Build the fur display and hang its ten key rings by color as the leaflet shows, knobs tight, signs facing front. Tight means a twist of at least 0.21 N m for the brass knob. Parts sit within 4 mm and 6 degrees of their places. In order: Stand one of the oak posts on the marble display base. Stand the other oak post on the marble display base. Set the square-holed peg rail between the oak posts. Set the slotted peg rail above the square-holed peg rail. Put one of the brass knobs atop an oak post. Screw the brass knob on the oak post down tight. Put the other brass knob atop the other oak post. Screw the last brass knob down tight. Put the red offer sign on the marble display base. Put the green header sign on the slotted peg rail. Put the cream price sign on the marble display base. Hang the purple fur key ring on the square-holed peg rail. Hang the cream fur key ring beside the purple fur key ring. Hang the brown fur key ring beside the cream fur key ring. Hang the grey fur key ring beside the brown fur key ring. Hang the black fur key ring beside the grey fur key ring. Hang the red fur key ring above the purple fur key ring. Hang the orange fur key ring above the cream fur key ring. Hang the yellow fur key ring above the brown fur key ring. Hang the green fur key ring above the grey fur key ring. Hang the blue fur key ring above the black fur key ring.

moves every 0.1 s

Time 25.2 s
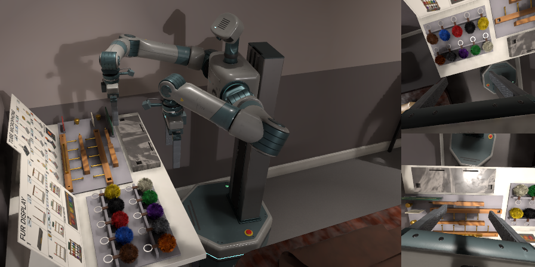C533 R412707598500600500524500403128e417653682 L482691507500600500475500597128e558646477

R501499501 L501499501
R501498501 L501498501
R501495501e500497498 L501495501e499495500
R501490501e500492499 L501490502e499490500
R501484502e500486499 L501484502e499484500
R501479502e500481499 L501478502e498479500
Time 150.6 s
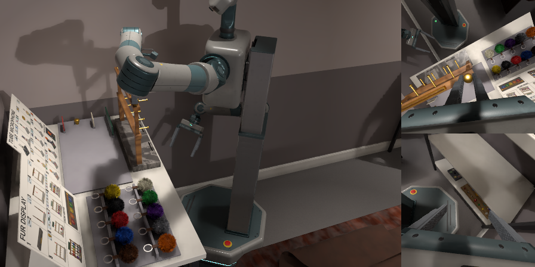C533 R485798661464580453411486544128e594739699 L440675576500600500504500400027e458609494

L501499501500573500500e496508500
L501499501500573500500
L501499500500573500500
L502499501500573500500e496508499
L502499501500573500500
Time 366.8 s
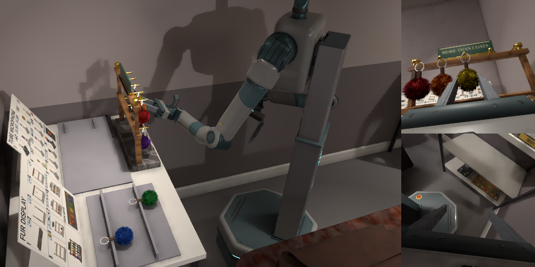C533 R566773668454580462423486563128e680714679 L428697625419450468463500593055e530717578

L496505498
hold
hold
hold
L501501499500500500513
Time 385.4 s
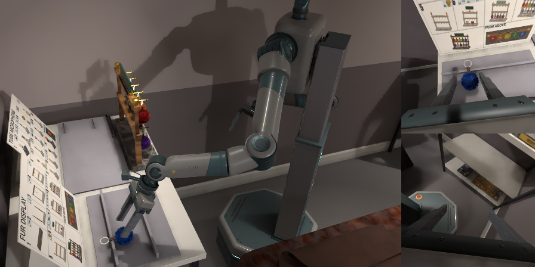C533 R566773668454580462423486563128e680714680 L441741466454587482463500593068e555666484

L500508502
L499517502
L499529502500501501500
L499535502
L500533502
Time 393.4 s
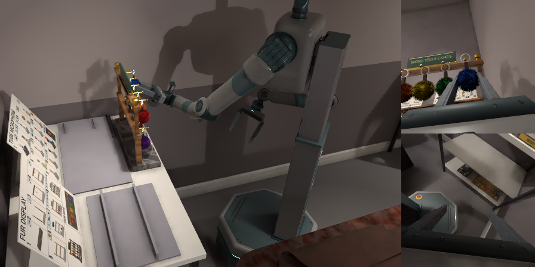C533 R566773668454580462423486563128e680714679 L421696663419450469464501593055e517702616

L478502489
L485505493
L491507495
hold
hold
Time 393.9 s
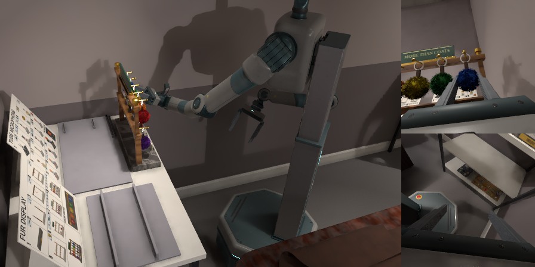C533 R566773668454580462423486563128e680714679 L413698660419450469464500593055e514699618

hold
hold
L501500499500500500513
hold
hold
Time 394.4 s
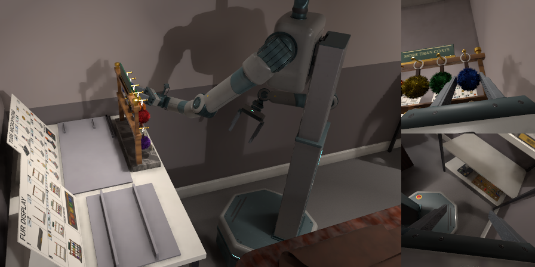C533 R566773668454580462423486563128e680714679 L413699660419450469464500593068e514699618

hold
L502499499
L507502501
L513507504
L525514508
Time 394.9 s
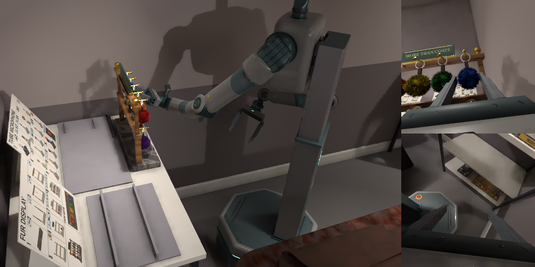C533 R566773668454580462423486563128e680714679 L415700660419451469464500593068e515699618

L534517512
L540512514
L542502515
L541484514
L540471513
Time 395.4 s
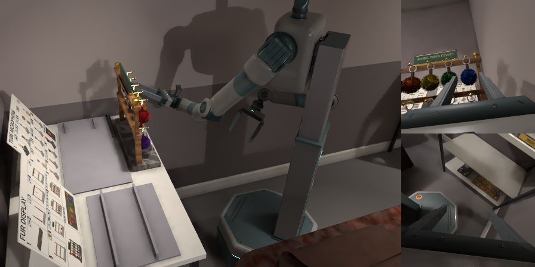C533 R566773668454580462423486563128e680714679 L430702667419451469464500593068e522704618

L534469510
L527476508
L517486505
hold
hold
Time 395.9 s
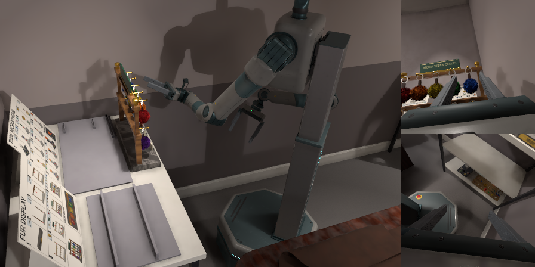C533 R566773668454580462423486563128e680714679 L438695670419451469464500593068e526708615

hold
hold
hold
hold
hold
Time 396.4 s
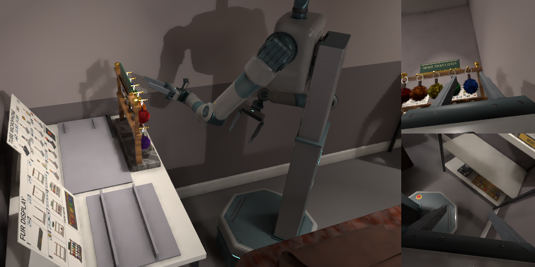C533 R566773668454580462423486563128e680714679 L438694670419450469464500593068e526708615

hold
hold
hold
hold
hold
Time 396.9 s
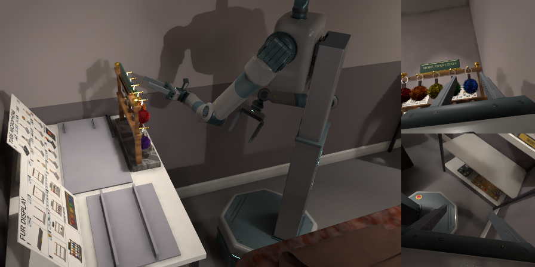C533 R566773668454580462423486563128e680714679 L438694670419450469464500593068e526708615

done
